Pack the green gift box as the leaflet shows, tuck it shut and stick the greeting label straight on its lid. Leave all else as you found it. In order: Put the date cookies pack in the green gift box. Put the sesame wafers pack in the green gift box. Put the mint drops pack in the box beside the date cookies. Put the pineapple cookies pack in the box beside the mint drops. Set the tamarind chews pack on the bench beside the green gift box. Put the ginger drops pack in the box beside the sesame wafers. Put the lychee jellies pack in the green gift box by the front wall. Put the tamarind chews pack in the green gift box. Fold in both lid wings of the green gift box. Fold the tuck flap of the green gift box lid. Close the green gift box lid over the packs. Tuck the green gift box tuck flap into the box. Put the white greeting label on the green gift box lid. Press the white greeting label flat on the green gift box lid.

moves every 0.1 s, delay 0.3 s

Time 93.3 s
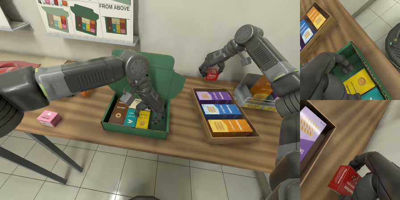C548 R584596388531591526405527516055t515510625i524581626m506580625r491541558l479540552e607560301 L500602318473596503405473514051t515487625i524421625m506420625r490459566l478461559e426546280 E478539

R500498498r500502499l500501499
hold
R499498498
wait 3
R494490484500496500500 L500492498
R488482468500491500500e517493484 L500483498500501500500
R482474452500485500500e524489475 L500471498
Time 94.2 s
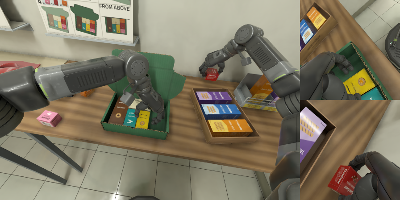C548 R584595388531591526405527516055t515510625i524581626m506580625r490543556l478542551e607560301 L500602318473596503405473514051t515487625i524421625m506420625r490459566l478461559e426546280 E478539

R477474444500480500500 L495467499i500499500
R474478440500475501500 L473474502501499499500
R471484439500472501500 L447486506503497498500e460495486
R469490440499471501500 L430494508503496498500e449499480
R466493440500470500500 L427495508503496499500t500501500i500499500m500499500e451500477
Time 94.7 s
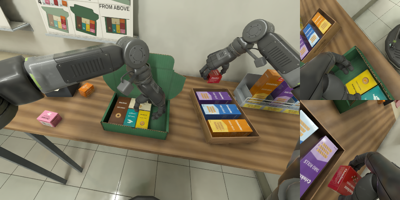C548 R575586367523591534404528491055t515510625i524581626m506580625r490543556l478542551e617556290 L497591318473596504405473515052t515487625i524420625m507420625r490459566l478461559e423541279 E478539

R464498442500471501500 L429495508503497499500e457504477
R463502443500472501500 L431494509503497499500e462503476
R460508446499472500500 L431494510503497499500e466503476
R459513449499473500500 L430494509503496499500t500501500i500499500m500499500e469502475
R459524454498473500500 L429494510503496500500
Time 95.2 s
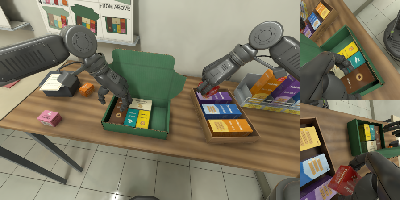C548 R559584339504591542419528448055t515510625i524581626m506580625r490543556l478542551e624553280 L463589323476597508403475508053t515487625i524419625m507419625r490459566l478461559e400542268 E478539

R463533460498476500500 L430493509503496500500
R473537469498481500500 L431494509503497500500
R484534478499488500500 L429494510504497500500e484501482
R493520489499494501500t502514499i499491499 L430494510504497500500e489499487
R497508495 L429494510504496500500e493499492
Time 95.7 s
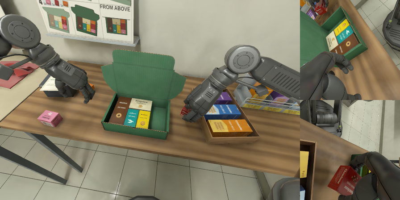C547 R541597319488591539447527419055t515510625i524581626m506580625r490543556l478542551e622556284 L429586328476597511403476500055t515488625i524418625m507418625r490459566l478461559e387544257 E478539

L430495510503496500500e498500497
L431495510503497500500e504499505
R500498499 L443495508503498500500e507498508
L457496506503498500500
L476498502
